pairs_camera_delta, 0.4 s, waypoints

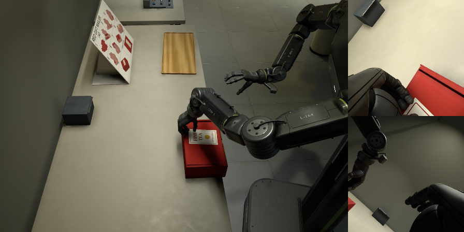R 260 -126 1298, -78 53 34, -60 -47 -65, 81, tips 12 -11 103, 18 86 105, 3 90 105, -10 90 102, -23 85 87. L 68 55 1197, 29 71 64, 93 -5 -37, 15, tips 13 -25 104, 18 -52 105, 3 -53 105, -10 -54 102, -23 -56 92. Base. Camera 991, 1 -70 -72

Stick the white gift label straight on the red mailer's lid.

R: position x=+1 y=+0 z=-1 rotation rx=+0.1 ry=+0.0 rz=+0.1 thumb thumb_x=+0 thumb_y=+0 thumb_z=+1 index index_x=+0 index_y=+3 index_z=-2 middle middle_x=+0 middle_y=+0 middle_z=+1 ring ring_x=+0 ring_y=+0 ring_z=+0 little little_x=-1 little_y=+3 little_z=-2 | L: position x=+37 y=+4 z=+2 rotation rx=+0.0 ry=+0.1 rz=+0.0 grip=-1 thumb thumb_x=+0 thumb_y=+0 thumb_z=+0 index index_x=+0 index_y=+0 index_z=+0 middle middle_x=+0 middle_y=-1 middle_z=+1 ring ring_x=+0 ring_y=-1 ring_z=+0 little little_x=+0 little_y=+0 little_z=+0 | base forward=+0 left=+0 turn_left=+0.0
